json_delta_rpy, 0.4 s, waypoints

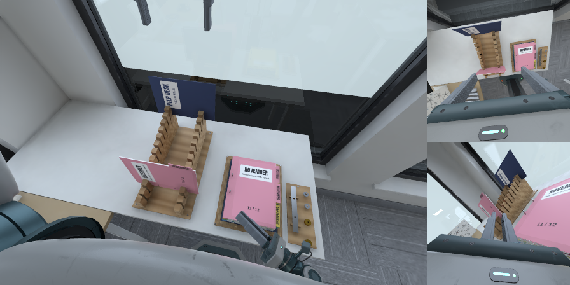R 296 -49 147, 56 83 3, 54 -34 -77, 17. L 538 182 656, 0 0 -100, 0 -100 0, 128. Base. Head 12 54. Camera 124 15 819, 57 12 -81, 20 -98 0

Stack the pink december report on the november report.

{"right": {"position": {"x": 36.1, "y": 50.0, "z": 9.1}, "rotation": {"roll": -18.2, "pitch": -12.8, "yaw": 19.9}, "grip": 0.16}, "left": {"position": {"x": 0.0, "y": 0.2, "z": 0.0}, "rotation": {"roll": 0.0, "pitch": -0.1, "yaw": 0.0}}, "base": {"forward": 0.2, "left": -0.1, "turn_left": 0.0}}
